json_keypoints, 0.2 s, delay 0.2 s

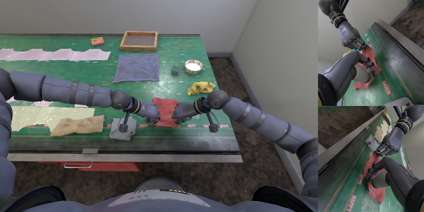R 428 -102 933, 14 3 -99, 3 100 4, 0, tips 16 41 123, 24 55 126, 6 52 125, -11 43 56, -22 42 51. L 428 36 933, 14 -4 -99, -3 100 -4, 0, tips 17 -40 123, 24 -54 126, 7 -53 125, -10 -43 56, -22 -42 51. Base. Head 0 55. Camera 122 0 1499, 57 0 -82, 0 -100 0
{"right": {"points": [411.3, -106.1, 1051.7, 427.6, -112.0, 932.5, 428.3, -92.1, 933.3], "thumb": [15.6, 41.3, 123.0], "index": [23.9, 54.6, 125.8], "middle": [5.7, 52.3, 125.1], "ring": [-10.5, 42.7, 56.2], "little": [-21.9, 41.7, 51.3]}, "left": {"points": [411.7, 40.0, 1051.6, 428.1, 45.5, 932.4, 428.7, 25.5, 933.2], "thumb": [17.0, -40.0, 122.8], "index": [24.4, -54.5, 125.5], "middle": [6.8, -52.5, 124.7], "ring": [-10.0, -43.2, 56.0], "little": [-22.1, -41.6, 51.3]}, "base": [0.0, 0.0, 0.000], "head": [0.001, 0.960]}

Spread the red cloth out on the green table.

{"right": {"points": [388.2, -106.3, 1023.1, 398.6, -112.3, 903.3, 399.3, -92.3, 904.0], "thumb": [17.3, 58.5, 115.7], "index": [20.9, 44.1, 120.6], "middle": [5.2, 43.3, 119.9], "ring": [-10.7, 42.9, 55.9], "little": [-21.1, 41.5, 51.7]}, "left": {"points": [388.1, 39.7, 1023.4, 398.7, 45.2, 903.5, 399.3, 25.3, 904.3], "thumb": [17.4, -56.4, 116.4], "index": [21.5, -43.2, 120.9], "middle": [5.6, -43.6, 120.0], "ring": [-10.1, -43.4, 55.6], "little": [-21.8, -41.7, 51.4]}}
